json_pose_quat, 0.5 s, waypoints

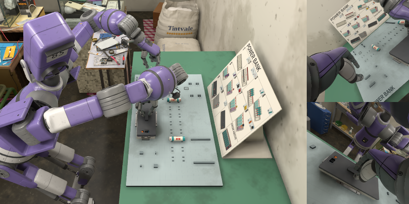R 471 1 52, -7 -1 -100, -100 -1 7, 9, tips 15 36 124, 24 60 125, 7 60 125, -10 43 56. L 489 252 111, 0 -1 -100, -98 18 0, 13, tips 15 -27 124, 15 -66 125, 6 -43 74, -10 -40 66. Base. Camera 509 -857 911, -1 73 -68, 100 0 -1
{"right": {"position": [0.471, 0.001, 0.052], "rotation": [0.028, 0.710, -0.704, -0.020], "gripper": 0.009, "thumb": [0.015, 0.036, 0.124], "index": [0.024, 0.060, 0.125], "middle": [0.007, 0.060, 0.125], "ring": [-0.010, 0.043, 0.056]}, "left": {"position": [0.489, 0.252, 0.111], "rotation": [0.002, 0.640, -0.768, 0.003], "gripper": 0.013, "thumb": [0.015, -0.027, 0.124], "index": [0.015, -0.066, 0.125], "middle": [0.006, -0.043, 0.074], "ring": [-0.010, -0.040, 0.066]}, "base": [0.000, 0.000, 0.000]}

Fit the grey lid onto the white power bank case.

{"right": {"position": [0.469, 0.001, 0.051], "rotation": [0.018, 0.710, -0.704, -0.003], "gripper": 0.000, "thumb": [0.016, 0.048, 0.120], "index": [0.023, 0.054, 0.123], "middle": [0.006, 0.055, 0.123]}}
